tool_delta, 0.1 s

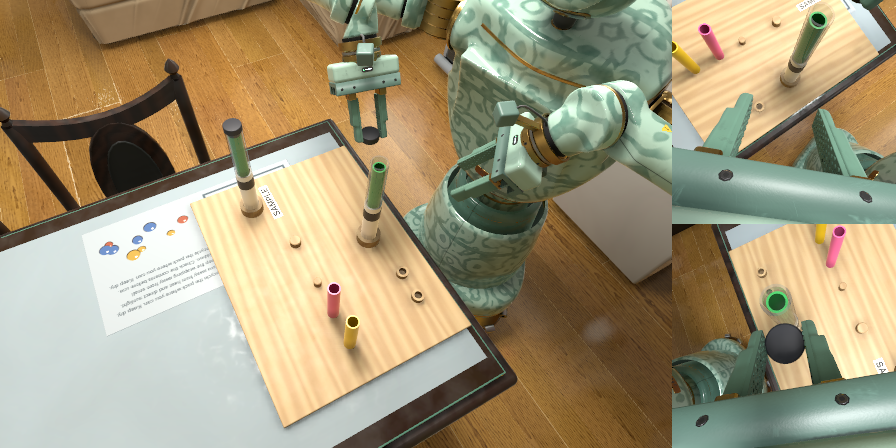R 71 556 548, 16 82 -55, -96 0 -29, 33. L 213 539 435, -57 80 17, 31 1 95, 56. Base. Camera 1568, 2 84 54, 100 -2 0

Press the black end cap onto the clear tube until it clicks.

R505498500501501500487 L500500500 B500500500
